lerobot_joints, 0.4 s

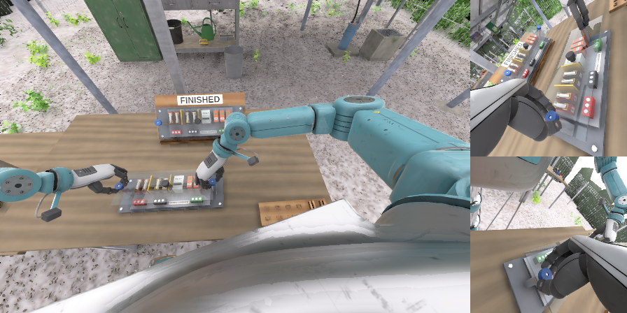R joints 68 32 -89 106 86 -52 -36, 344 -16 88, 0 0 -100, -23 97 0, 19, tips 14 29 124, 22 63 125, 4 64 124. L joints 53 71 -72 106 88 -40 -28, 426 290 88, 0 1 -100, -59 81 1, 15, tips 18 -32 123, 21 -63 124, 4 -62 124. Torso joints 384. Base. Head -18 57. Camera 109 -22 587, 52 -17 -84, -31 -95 0
{"right_j1.pos": 68.1, "right_j2.pos": 31.8, "right_j3.pos": -89.4, "right_j4.pos": 106.2, "right_j5.pos": 86.0, "right_j6.pos": -51.8, "right_j7.pos": -35.8, "right_grip.pos": 20, "right_thumb_x.pos": 13.5, "right_thumb_y.pos": 29.2, "right_thumb_z.pos": 124.1, "right_index_x.pos": 22.4, "right_index_y.pos": 63.0, "right_index_z.pos": 124.7, "right_middle_x.pos": 3.5, "right_middle_y.pos": 63.9, "right_middle_z.pos": 124.4, "left_j1.pos": 53.4, "left_j2.pos": 70.7, "left_j3.pos": -71.8, "left_j4.pos": 106.2, "left_j5.pos": 88.0, "left_j6.pos": -39.9, "left_j7.pos": -27.6, "left_grip.pos": 16, "left_thumb_x.pos": 17.7, "left_thumb_y.pos": -32.1, "left_thumb_z.pos": 123.4, "left_index_x.pos": 21.0, "left_index_y.pos": -62.6, "left_index_z.pos": 124.4, "left_middle_x.pos": 4.2, "left_middle_y.pos": -62.4, "left_middle_z.pos": 124.2, "t1.pos": 384.0, "forward.pos": 0.0, "left.pos": 0.0, "turn_left.pos": 0.0, "pan.pos": -17.9, "tilt.pos": 56.9}

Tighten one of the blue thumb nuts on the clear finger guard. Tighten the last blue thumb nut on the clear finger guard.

{"right_j1.pos": 68.1, "right_j2.pos": 31.7, "right_j3.pos": -89.4, "right_j4.pos": 105.8, "right_j5.pos": 86.1, "right_j6.pos": -51.8, "right_j7.pos": -36.0, "right_grip.pos": 33, "right_thumb_x.pos": 15.0, "right_thumb_y.pos": 22.3, "right_thumb_z.pos": 124.2, "right_index_x.pos": 21.5, "right_index_y.pos": 71.0, "right_index_z.pos": 125.7, "right_middle_x.pos": 3.5, "right_middle_y.pos": 68.8, "right_middle_z.pos": 124.4, "left_j1.pos": 56.5, "left_j2.pos": 61.6, "left_j3.pos": -68.5, "left_j4.pos": 90.5, "left_j5.pos": 107.9, "left_j6.pos": -62.6, "left_j7.pos": -72.4, "left_grip.pos": 0, "left_thumb_x.pos": 13.7, "left_thumb_y.pos": -52.3, "left_thumb_z.pos": 116.4, "left_index_x.pos": 20.8, "left_index_y.pos": -50.5, "left_index_z.pos": 120.4, "left_middle_x.pos": 4.2, "left_middle_y.pos": -56.7, "left_middle_z.pos": 122.1, "t1.pos": 383.9, "forward.pos": 0.1, "left.pos": -0.1, "turn_left.pos": 0.0, "pan.pos": -17.9, "tilt.pos": 56.9}
